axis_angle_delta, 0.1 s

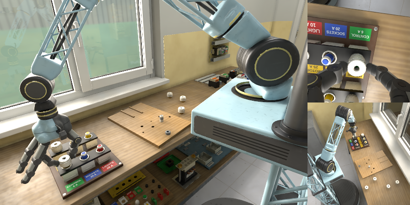R 565 463 97, -1 0 -100, 11 99 0, 33, tips 0 -33 176, 30 122 160, 0 23 177, -30 124 157. Camera -50 644 544, 60 -69 -41, -77 -64 -5

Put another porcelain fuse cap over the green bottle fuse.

position: 0.0 0.0 -0.1; rotation: 0.00 0.00 -1.00 27.0; gripper: 1.9; thumb: 0.0 1.2 -0.1; index: 0.0 0.1 -0.1; middle: 0.0 0.4 0.2; ring: 0.0 0.0 0.0
